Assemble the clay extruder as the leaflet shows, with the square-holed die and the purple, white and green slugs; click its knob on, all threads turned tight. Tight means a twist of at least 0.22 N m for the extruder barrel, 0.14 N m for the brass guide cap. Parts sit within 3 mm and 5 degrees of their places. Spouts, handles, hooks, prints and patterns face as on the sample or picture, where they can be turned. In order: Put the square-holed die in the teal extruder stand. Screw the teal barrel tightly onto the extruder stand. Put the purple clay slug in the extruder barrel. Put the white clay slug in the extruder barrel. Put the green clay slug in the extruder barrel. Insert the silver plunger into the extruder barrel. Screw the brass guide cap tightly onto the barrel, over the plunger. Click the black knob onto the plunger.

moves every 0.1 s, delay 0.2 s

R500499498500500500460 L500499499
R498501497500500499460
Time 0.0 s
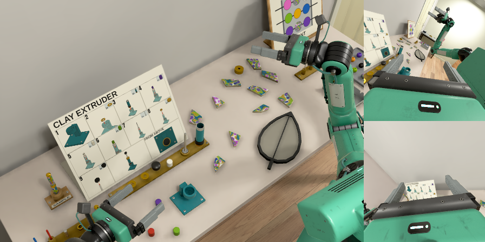C551 R553702488408508540540531586110e636783474 L479742388567508574572469438110e468803285

R493503494500500498460
R484510490499500497460
R475518485499499495476
R469525481499499492500
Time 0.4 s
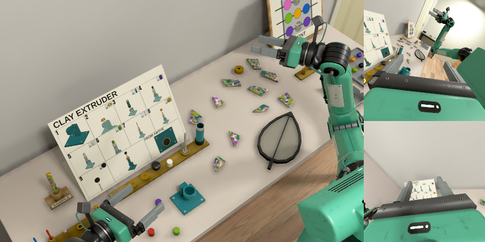C551 R552703487409509539540530586066e636783474 L478742388567508574572469438110e468803285

R465529479499499491500
R464532478498499491500 L501499498
R464533478498499491500
R464532478498499491500
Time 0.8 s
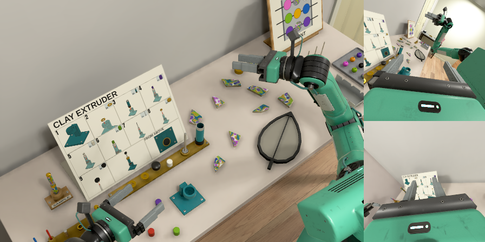C551 R536715479410521538543527586042e635780476 L478742388567508574572469438110e468803285

R464532479498499491500e467504503
R464533479498498491500e463508500
R464533478499498491500
R465533478499499491500
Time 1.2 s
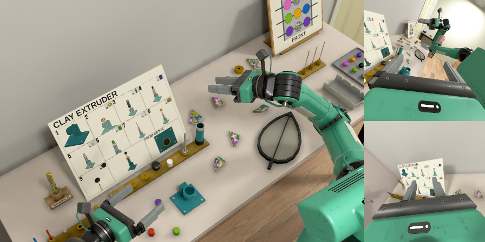C551 R520730470414535536546523586042e625779478 L479742388567508574572469438110e468803285

R465533479498499491500
R465533479498499491500
R465533479498499491500
R465533479499499490500
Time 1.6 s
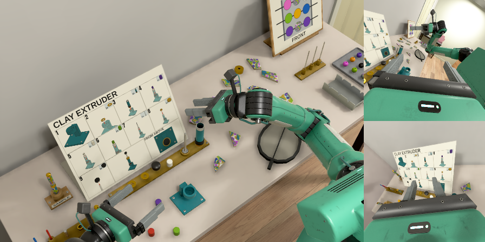C551 R506743462418546534547519586042e608783476 L479742388567508574572469438110e468803285

R465533479499499490500
R465533479498499491500
R466533479498499491500
R466533479499499491500
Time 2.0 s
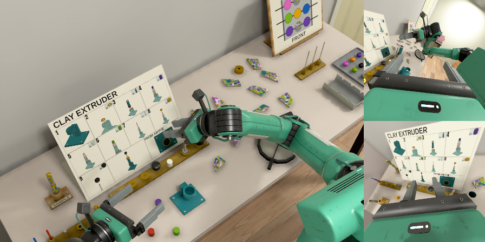C551 R491758453425558532548514587042e592787472 L478742388567508574572469438110e468803285

R466533479499499491500e472494492
R466533480499499491500e473492493
R467533480498499491500e472490492
R466534480498499491500e471490490
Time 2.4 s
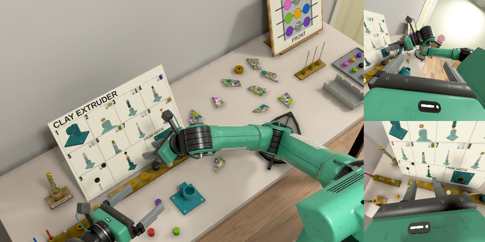C551 R473775443435570530549508587042e578787466 L478742388567508574572469438110e468803285

R466533481499499491500e470494485
R469532481499499492500e470498481
R472529482499499493500e474492486
R479522487499499494500e479489491
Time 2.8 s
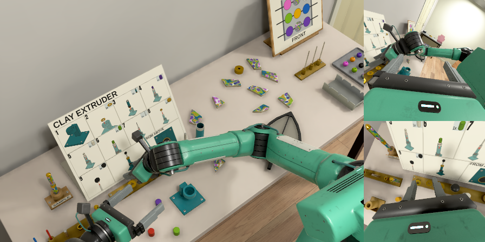C551 R458791434445579528548503587042e565784461 L478742387567508574572469438110e468803285

R487514492499499496500e487494493
R494506496
hold
R501499500
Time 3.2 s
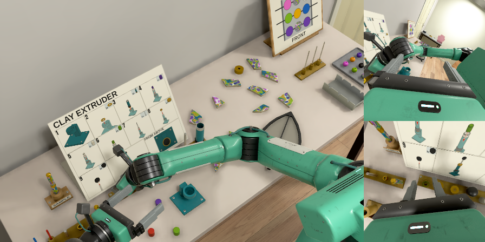C551 R449800429451583527548500588042e556781456 L478742387567507574572469438110e468803285

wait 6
R502499500
R502498500
hold
hold
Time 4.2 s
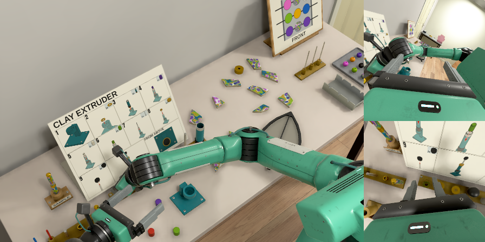C551 R449800429451583526547500588042e555781455 L478742387567507574572469438110e468803285

R501500500
R501505500500500499500
R500512501
R500522501499500499500
